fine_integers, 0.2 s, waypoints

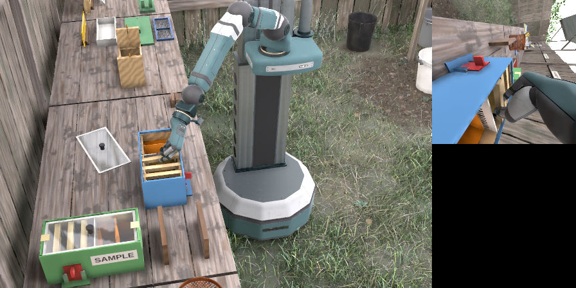R 619 -548 122, 0 -69 -72, 100 -1 1, 3, tips 15 34 124, 16 59 125, 7 45 62. Base. Camera 1960 -586 1222, -77 13 -62, 18 98 -1
61916,-54838,12203,17848,17562,-7073,324,1519,3371,12383,1571,5921,12496,666,4469,6243,0,0,0

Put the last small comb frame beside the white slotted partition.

61916,-54838,11403,17845,17563,-7073,62,1668,4122,12182,1721,5171,12296,663,4470,6231,1,0,-1
